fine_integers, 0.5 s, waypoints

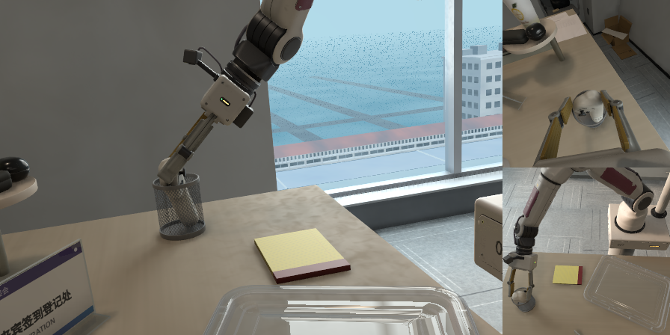R 453 -497 124, 69 -13 -71, -18 -98 1, 65. Camera 469 354 325, -17 -95 -25, -97 20 -10
45319,-49731,12422,28266,-2449,11550,6481

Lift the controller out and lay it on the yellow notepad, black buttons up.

46592,-49911,24324,28077,-5187,12624,5549
